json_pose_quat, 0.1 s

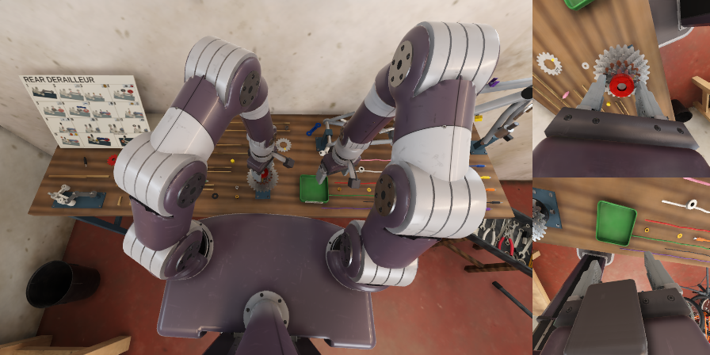R 332 -194 977, -1 1 -100, 39 -92 -1, 79. L 353 34 937, 0 0 -100, -83 55 1, 53. Base. Camera 2 2 1665, 41 2 -91, 5 -100 0
{"right": {"position": [0.332, -0.194, 0.977], "rotation": [0.004, -0.980, -0.197, 0.003], "gripper": 0.079}, "left": {"position": [0.353, 0.034, 0.937], "rotation": [0.001, 0.474, -0.881, -0.003], "gripper": 0.053}, "base": [0.000, 0.000, 0.000]}

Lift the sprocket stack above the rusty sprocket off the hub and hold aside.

{"right": {"position": [0.332, -0.194, 0.976]}, "left": {"position": [0.353, 0.034, 0.936], "rotation": [0.000, 0.243, -0.970, -0.003]}}
